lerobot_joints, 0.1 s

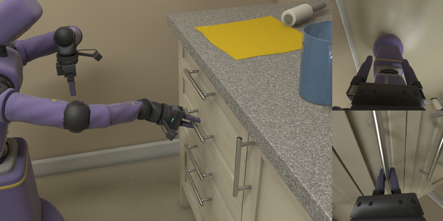R joints 104 28 -101 60 20 -35 -7, 688 -170 33, 92 -6 -39, -39 0 -92, 12. L joints 111 29 -66 125 105 -109 99, 323 48 106, 0 0 -100, 0 -100 0, 68. Torso joints 34. Camera 363 -1248 732, 18 85 -50, 97 -23 -3
{"right_j1.pos": 103.8, "right_j2.pos": 27.8, "right_j3.pos": -101.0, "right_j4.pos": 59.9, "right_j5.pos": 19.8, "right_j6.pos": -34.9, "right_j7.pos": -7.4, "right_grip.pos": 17, "left_j1.pos": 111.4, "left_j2.pos": 28.6, "left_j3.pos": -66.4, "left_j4.pos": 125.3, "left_j5.pos": 104.7, "left_j6.pos": -109.1, "left_j7.pos": 99.2, "left_grip.pos": 100, "t1.pos": 34.3}

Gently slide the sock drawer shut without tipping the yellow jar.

{"right_j1.pos": 103.6, "right_j2.pos": 27.1, "right_j3.pos": -101.1, "right_j4.pos": 58.4, "right_j5.pos": 20.1, "right_j6.pos": -34.3, "right_j7.pos": -7.6, "right_grip.pos": 39, "left_j1.pos": 111.2, "left_j2.pos": 28.7, "left_j3.pos": -66.4, "left_j4.pos": 125.0, "left_j5.pos": 104.6, "left_j6.pos": -109.1, "left_j7.pos": 98.9, "left_grip.pos": 100, "t1.pos": 34.3}
